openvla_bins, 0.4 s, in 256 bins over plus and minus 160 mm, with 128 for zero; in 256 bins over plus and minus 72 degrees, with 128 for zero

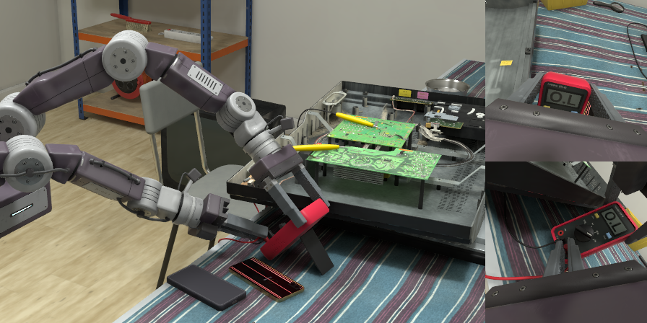R 37 154 1730, 91 31 28, 40 -48 -78, 9. L 140 104 1659, 59 79 -14, -59 31 -75, 82. Camera 866, 1 -92 -39

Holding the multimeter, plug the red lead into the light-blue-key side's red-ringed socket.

130 131 127 128 128 128 1 127 128 128 128 128 128 166
